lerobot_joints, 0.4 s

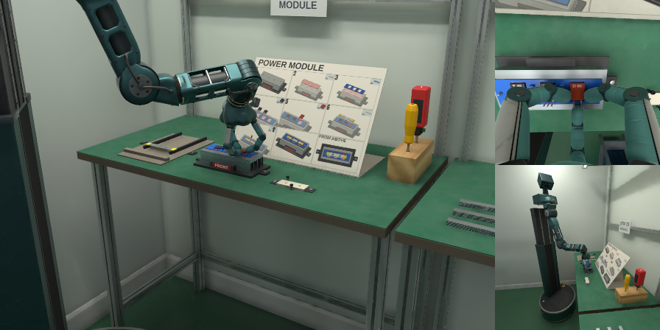R joints -6 12 84 42 -96 86, 453 118 851, 9 5 -100, 22 -97 -3, 21, tips 0 -20 136, 17 10 137, -15 9 136. Torso joints 774. Base. Camera 159 -1182 1303, 22 91 -34, 97 -24 -1
{"j1.pos": -5.8, "j2.pos": 12.4, "j3.pos": 84.3, "j4.pos": 42.3, "j5.pos": -95.6, "j6.pos": 85.7, "grip.pos": 14, "thumb_x.pos": 0.0, "thumb_y.pos": -19.6, "thumb_z.pos": 136.3, "index_x.pos": 17.3, "index_y.pos": 10.0, "index_z.pos": 136.8, "middle_x.pos": -15.1, "middle_y.pos": 8.7, "middle_z.pos": 135.9, "t1.pos": 773.8, "forward.pos": 0.0, "left.pos": 0.0, "turn_left.pos": 0.0}

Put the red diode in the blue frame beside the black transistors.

{"j1.pos": -6.0, "j2.pos": 12.6, "j3.pos": 83.8, "j4.pos": 42.3, "j5.pos": -95.3, "j6.pos": 85.7, "grip.pos": 13, "thumb_x.pos": 0.0, "thumb_y.pos": -18.4, "thumb_z.pos": 135.7, "index_x.pos": 16.3, "index_y.pos": 9.3, "index_z.pos": 136.0, "middle_x.pos": -14.7, "middle_y.pos": 9.1, "middle_z.pos": 135.9, "t1.pos": 773.8, "forward.pos": 0.0, "left.pos": 0.0, "turn_left.pos": 0.0}
